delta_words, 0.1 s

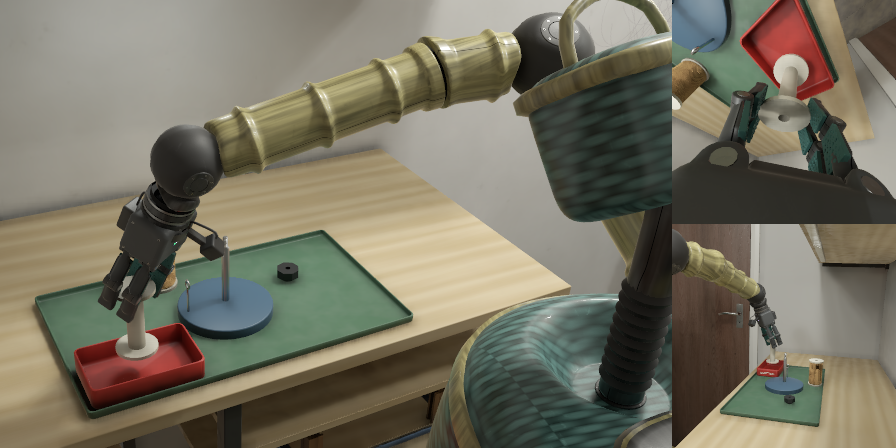R -233 659 961, -36 92 15, -38 0 -93, 52. Camera 805, 3 49 87, 100 -6 0

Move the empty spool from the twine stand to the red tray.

R right 5 away 3 tipaway 0 close 9
